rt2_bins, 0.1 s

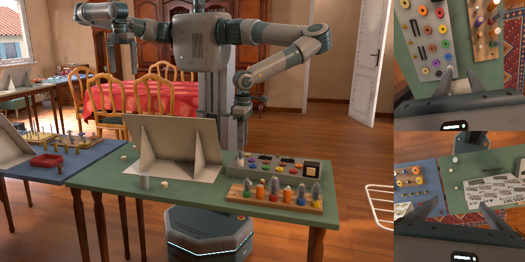R 512 -104 1236, 0 0 -100, 0 100 0, 128. L 423 461 958, 0 0 -100, 97 24 0, 44. Base. Camera 1522 1029 1394, -78 -56 -29, -58 81 -2

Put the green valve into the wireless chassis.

0 128 128 128 128 128 128 0 143 138 128 128 128 129 168 128 128 128
